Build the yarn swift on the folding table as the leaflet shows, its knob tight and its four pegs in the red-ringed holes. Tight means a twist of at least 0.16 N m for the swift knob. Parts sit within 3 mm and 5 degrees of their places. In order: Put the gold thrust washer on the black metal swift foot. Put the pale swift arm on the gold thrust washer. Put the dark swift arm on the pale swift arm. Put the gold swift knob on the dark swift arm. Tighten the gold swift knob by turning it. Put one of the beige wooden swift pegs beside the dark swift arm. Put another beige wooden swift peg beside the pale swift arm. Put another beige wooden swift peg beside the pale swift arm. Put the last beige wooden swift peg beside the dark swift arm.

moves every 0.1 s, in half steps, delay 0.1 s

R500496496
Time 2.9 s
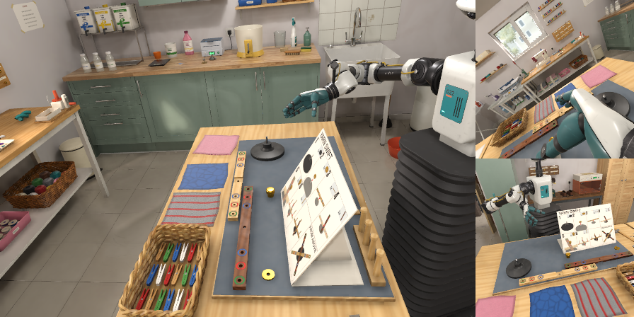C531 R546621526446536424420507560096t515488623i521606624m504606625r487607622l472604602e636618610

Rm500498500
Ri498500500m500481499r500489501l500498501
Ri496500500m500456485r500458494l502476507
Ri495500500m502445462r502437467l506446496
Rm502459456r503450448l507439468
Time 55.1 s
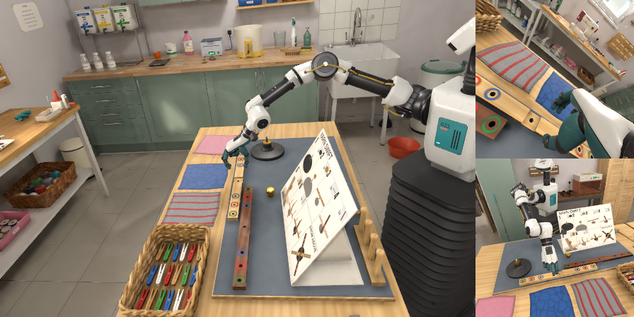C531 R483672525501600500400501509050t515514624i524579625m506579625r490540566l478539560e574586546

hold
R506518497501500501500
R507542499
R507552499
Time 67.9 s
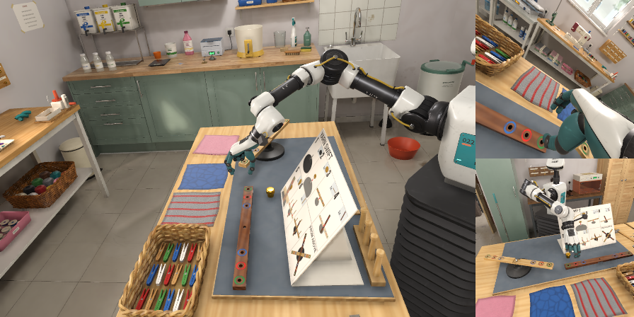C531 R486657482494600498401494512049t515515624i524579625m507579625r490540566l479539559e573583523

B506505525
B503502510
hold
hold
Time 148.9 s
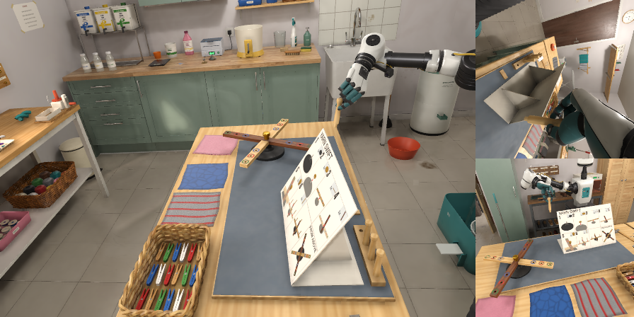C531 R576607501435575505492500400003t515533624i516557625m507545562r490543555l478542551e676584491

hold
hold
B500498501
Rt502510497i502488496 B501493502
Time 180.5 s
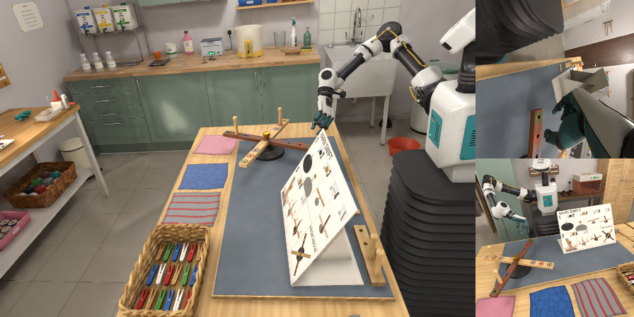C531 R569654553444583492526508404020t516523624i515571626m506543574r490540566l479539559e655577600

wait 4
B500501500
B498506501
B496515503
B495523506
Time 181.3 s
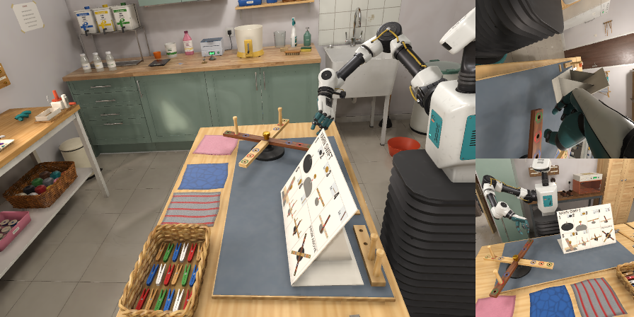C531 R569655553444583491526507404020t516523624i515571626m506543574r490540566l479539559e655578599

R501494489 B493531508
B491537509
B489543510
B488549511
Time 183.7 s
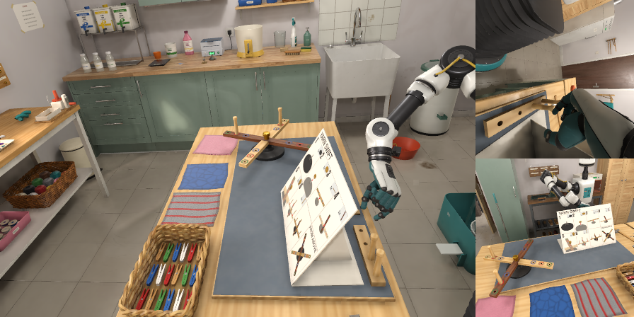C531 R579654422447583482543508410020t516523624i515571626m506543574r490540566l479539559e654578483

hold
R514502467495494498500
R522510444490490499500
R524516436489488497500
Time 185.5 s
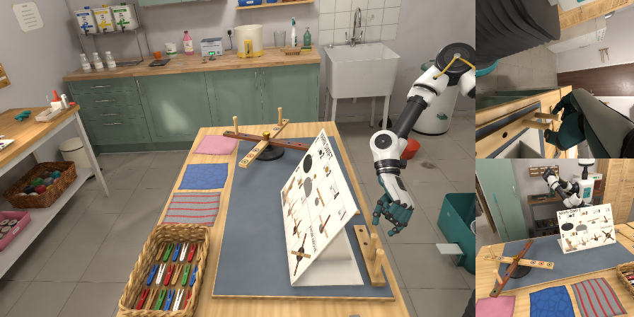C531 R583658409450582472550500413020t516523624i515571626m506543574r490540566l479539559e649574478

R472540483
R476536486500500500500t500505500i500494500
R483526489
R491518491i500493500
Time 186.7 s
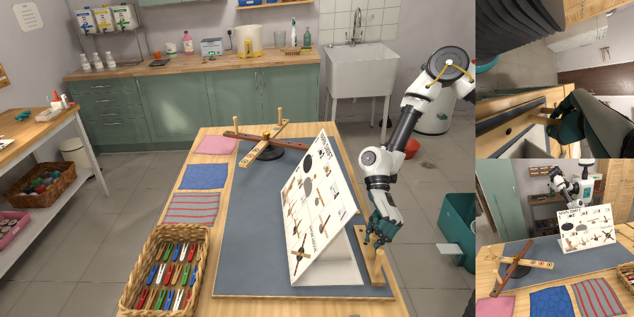C531 R577668406450582471550500413004t515531625i516557627m506544574r490540566l479539559e636572467

Rr500500497
Rt501512497m500500497r500500497l501501497
Rt501511497m500500497r500500497
R502490499m500500497l500500498
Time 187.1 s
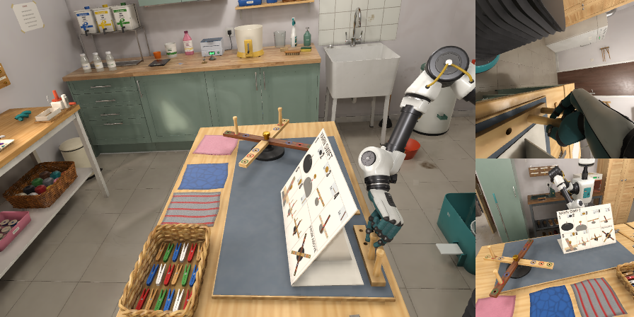C531 R577668406450582471550500413003t515532624i517556625m507544571r490540562l479539556e636572467

R502480499m500500497r500500497l500500498
R502468499
R504462498500502500500m500500497r500501497l500501498
R504452503498506501500
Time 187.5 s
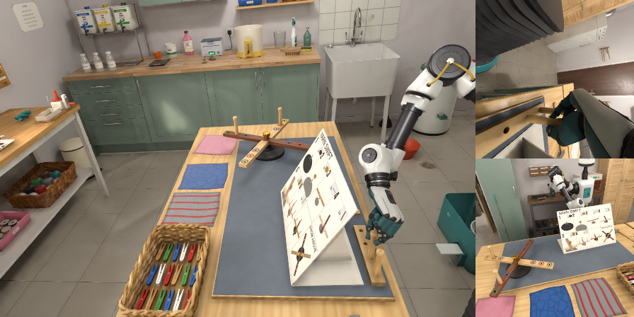C531 R577664406450582472549500413003t515532624i517556625m506544567r490540559l479540553e639570468

R504440511499512503500m500500497l500501498
R505424525497518504500m500500497r499501499
R506408536498524505500
R507398546498528505500
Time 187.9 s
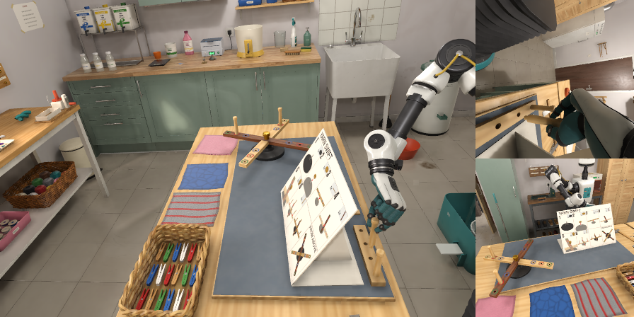C531 R577652410446581475541500409003t515532624i517556625m507544564r490541557l478541551e652571478

R506396552498528505500t502511497m500501499r500502499l500501500
R502396554497528504500
R500396553497528504500
R498398554500526504500
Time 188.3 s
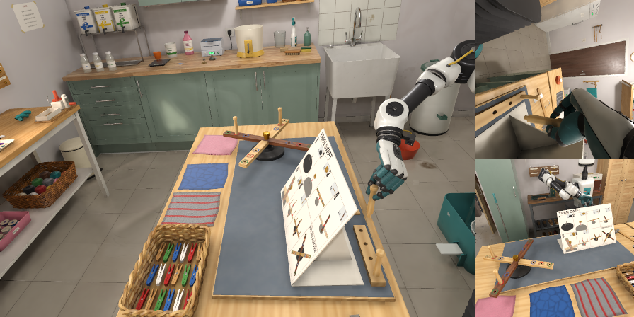C531 R577634419440578484525500403004t515532624i517556625m507545563r490543556l478542551e664576485

R494396556500526504500
R490398556500524504500
R487400555500524504500
R481400556500524504500
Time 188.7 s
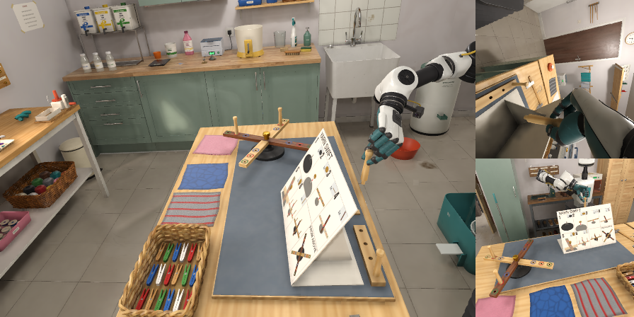C531 R575614431435576494508500400004t515532624i517556625m507545562r490543556l478542551e674576488

R474402560500522504500
R464410563500520504500
R452424566500520504500
R438450571503520505500
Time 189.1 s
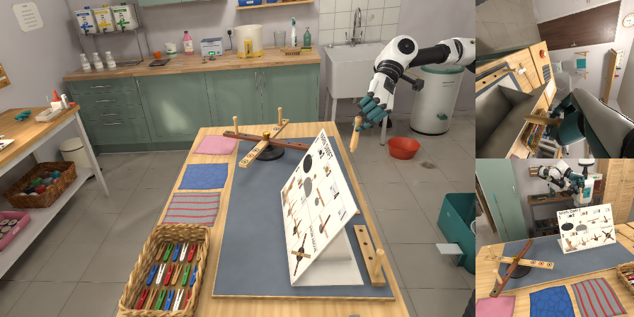C531 R570596444433574504493499400004t515532624i517556625m507545562r490543556l478542551e676569484

R430482575503520505500
R427516579502518504500
R433542578500518504500
R443560570503516505500
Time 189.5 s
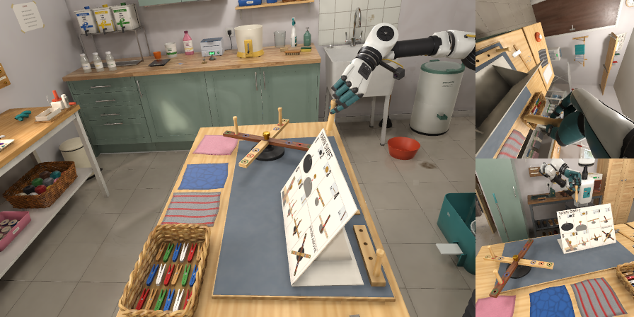C531 R557591459433573513480500402004t515532624i517556625m507545562r490543556l478542551e669565479

R455566564503514505500
R466562553502512504500
R478552542502510504500
R488534527501508502500
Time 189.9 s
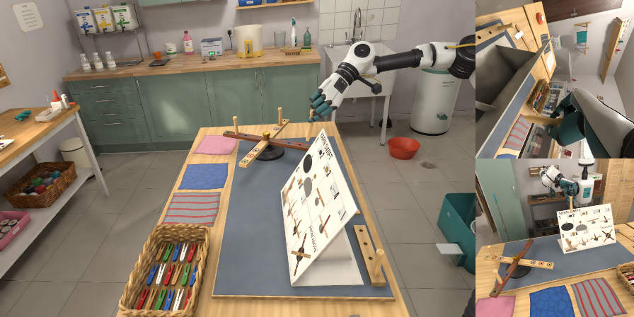C531 R545605474433571521470500405004t515532624i517556625m507545562r490543556l478542551e661573482

hold
R501500502
R503496496
hold
hold
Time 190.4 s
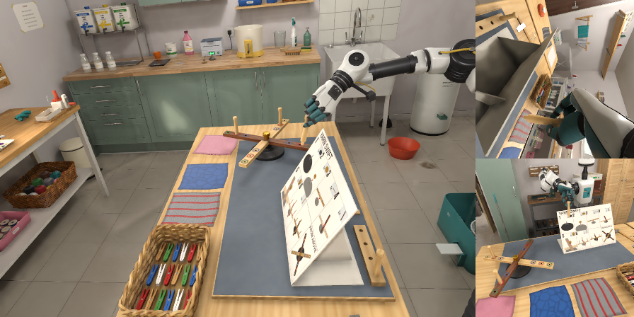C531 R544608477433570523468500405004t515532624i517556625m507545562r490543556l478542551e660574483

B502494501
B506483504
B510472506
B513462508
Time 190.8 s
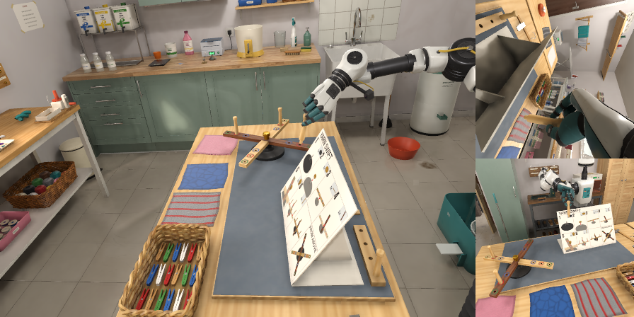C531 R542607479432570523468500405004t515532624i517556625m507545562r490543556l478542551e658574486

B516453510
B519446512
B520444513
B520444513
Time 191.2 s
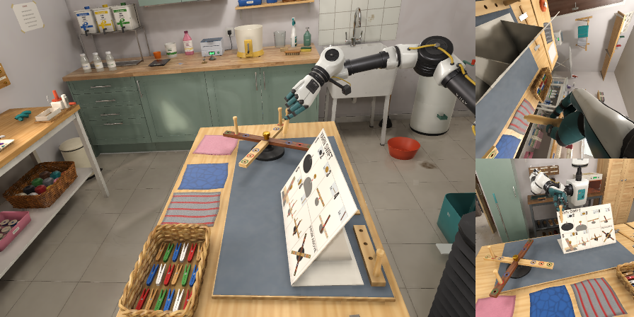C531 R530609497432570520471500404004t515532624i517556625m507545562r490543556l478542551e647574504

B519445512
B517449511
B515455510
B513463508
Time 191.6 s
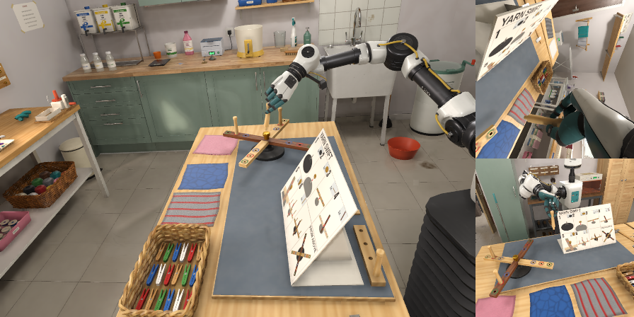C531 R514609515431570517475500403004t515532624i517556625m507545562r490543556l478542551e630574530

B509474506
B505486503
hold
hold
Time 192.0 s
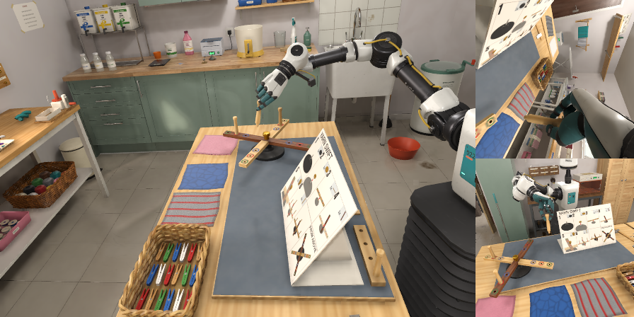C531 R510609520431571517476500403004t515532624i517556625m507545562r490543556l478542551e626573536

hold
hold
hold
hold
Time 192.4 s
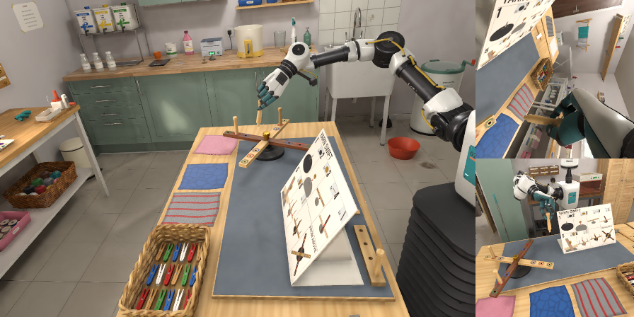C531 R510608519431570517476500403004t515532624i517556625m507545562r490543556l478542551e626574536

hold
hold
R500520509501502502500
R491546524501504502500
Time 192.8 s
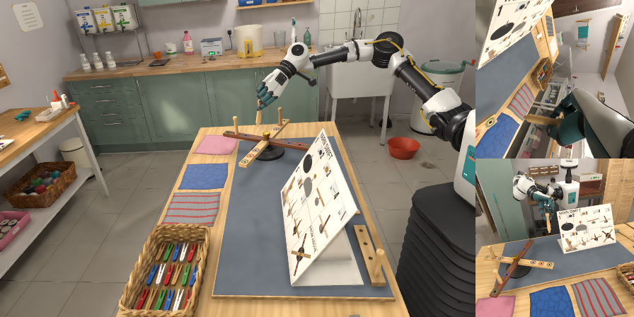C531 R510609520431570517476500403004t515532624i517556625m507545562r490543556l478542551e625574536

R486574537502506504500
R483582540502508504500
R484588542504510505500
R483586540504510505500
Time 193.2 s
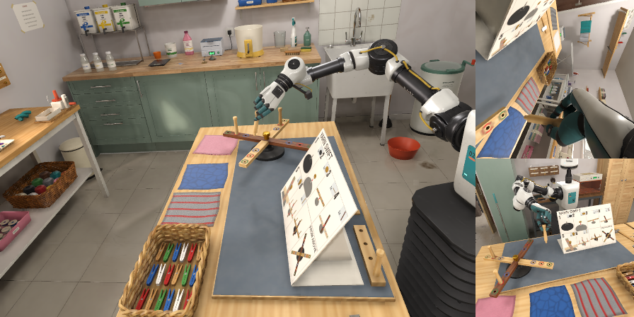C531 R506624527430569520472500404004t515532624i517556625m507545562r490543556l478542551e624581539

R484582538504508505500
R487574534502508504500
R491562528502508504500
R495546519503506503500
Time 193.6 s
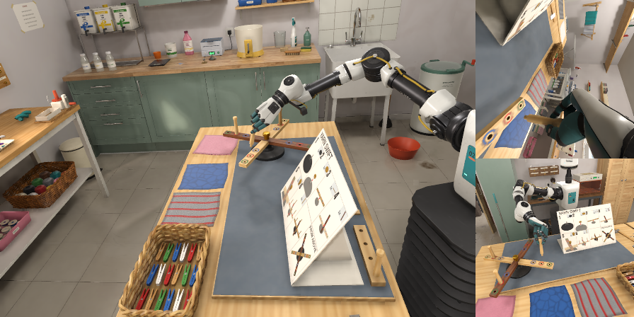C531 R503640535430567526466501406004t515532624i517556625m507545562r490543556l478542551e620588541

R500524509
R503506501
hold
hold
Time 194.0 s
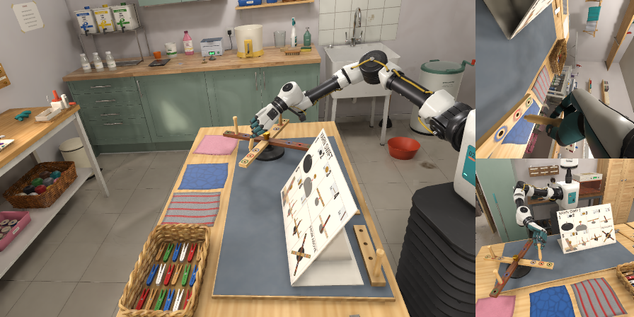C531 R502645537430566528465502406004t515532624i517556625m507545562r490543556l478542551e619590541

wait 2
R504494498
Rt503512497
hold
R505494498
hold
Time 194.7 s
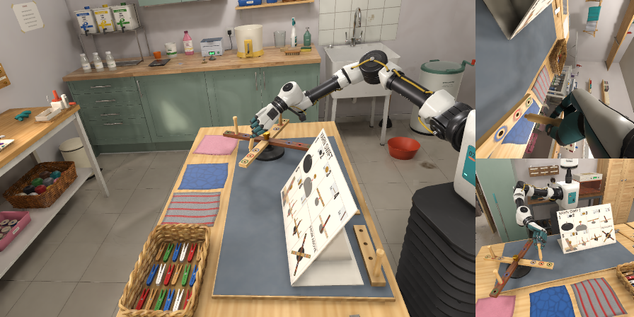C531 R502645537430566528465502406003t517532624i517557625m507545562r490543556l478542551e619590541

hold
R500504500
R496516502
R498522501t500511497
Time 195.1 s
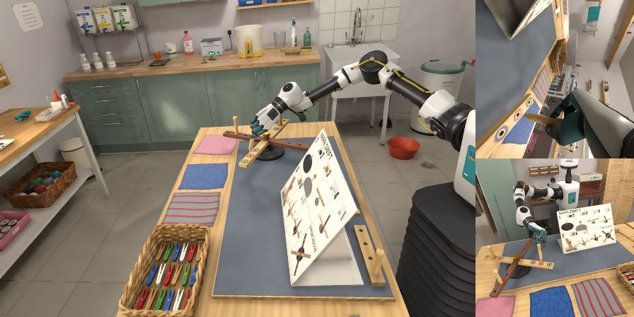C531 R502646538430566528465502406003t517533624i517557625m507545562r490543556l478542551e619590541

R502522499
R505516498
R505510498
R509504496
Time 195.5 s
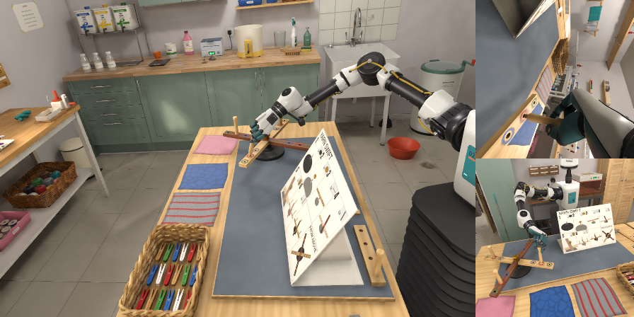C531 R501651538430566528465502406003t516532624i517557625m507545562r490543556l478542551e617591541

R509500496499500498500
R502496499496502491500
R488494503494502481500
R478496505491502475500
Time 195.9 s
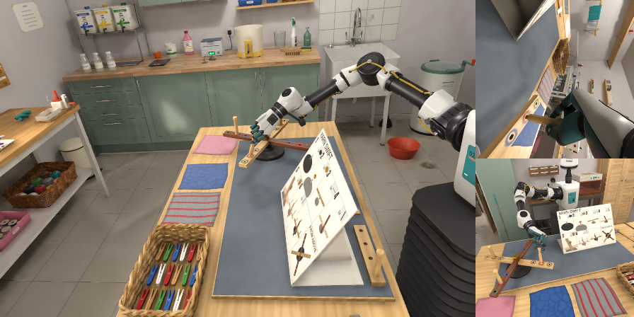C531 R502652538433569527464501407003t516532624i517557625m507545562r490543556l478542551e617591541

R476498504491500474500
R486496502495500483500
hold
hold
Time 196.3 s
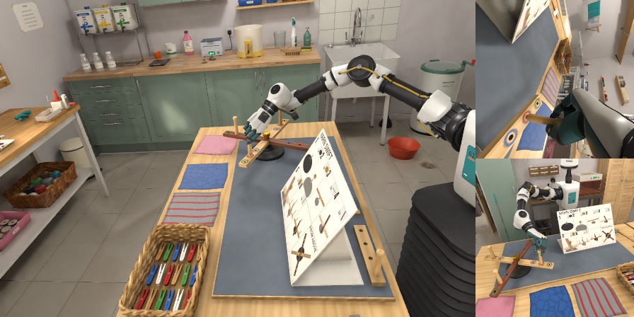C531 R498652539444579524464503407003t516532624i517557625m507545562r490543556l478542551e606590533

hold
R504496498500500500500
hold
hold
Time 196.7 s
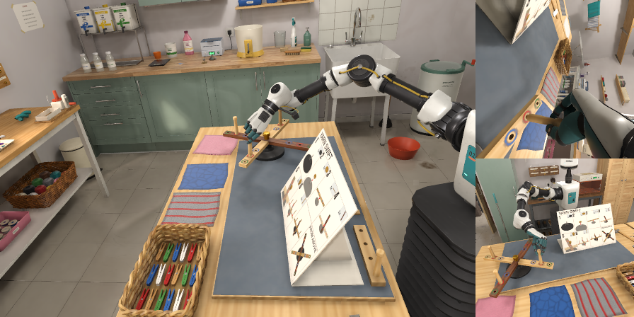C531 R498652539444579524464503407003t516532624i517557625m507545562r490543556l478542551e606589533

R503502497
R501508497
R501510497
R502506499
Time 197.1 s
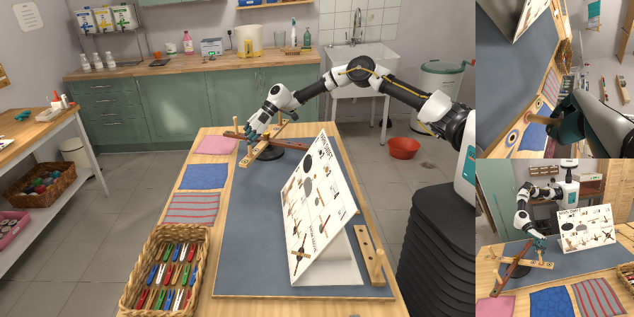C531 R498654539444579524464503407003t516532624i517557625m507545562r490543556l478542551e605590532

R504500498
hold
hold
hold
hold
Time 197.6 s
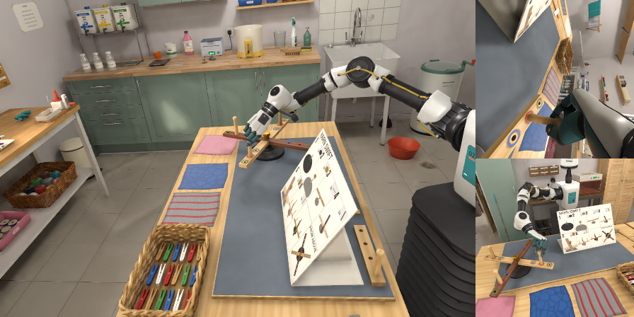C531 R498655539444579524464503407003t516532624i517557625m507545562r490543556l478542551e605590532

Rt500506498i500495498
Rt499500500i500499500
R503496497t500498500i500502500
Rt500496500i500504500
Rt501490500i500512500m500500502r500499502l500499501
